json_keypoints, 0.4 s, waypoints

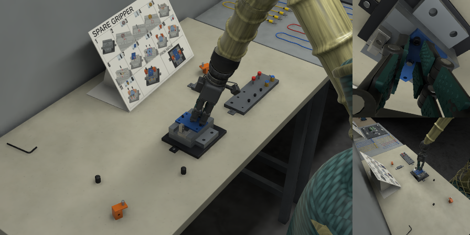R 717 -321 85, 26 15 -95, -50 87 0, 17. Base. Camera -110 747 1164, 51 -59 -63, -75 -66 0
{"arm": {"points": [685.8, -338.2, 199.5, 726.1, -336.8, 85.0, 707.7, -304.8, 84.9]}, "base": [0.0, 0.0, 0.000]}

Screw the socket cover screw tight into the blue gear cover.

{"arm": {"points": [688.3, -342.1, 199.6, 729.5, -335.8, 85.0, 701.7, -302.8, 84.9]}, "base": [-0.1, 0.0, 0.000]}
